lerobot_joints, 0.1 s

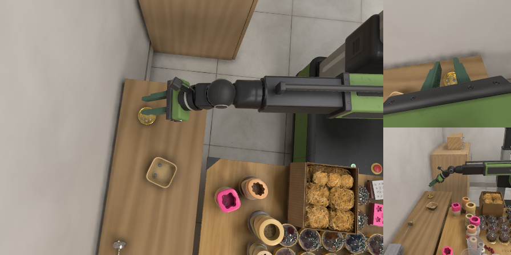R joints 85 162 0 -35 0, 124 -888 140, 7 -81 -58, -100 -8 0, 30. Torso joints 288. Camera 314 -737 964, -17 -1 -99, -11 99 1
{"j1.pos": 85.2, "j2.pos": 162.1, "j3.pos": -0.2, "j4.pos": -35.3, "j5.pos": 0.1, "grip.pos": 27, "t1.pos": 288.3}

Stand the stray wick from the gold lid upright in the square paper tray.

{"j1.pos": 85.2, "j2.pos": 162.0, "j3.pos": -0.3, "j4.pos": -35.2, "j5.pos": 0.1, "grip.pos": 27, "t1.pos": 260.4}
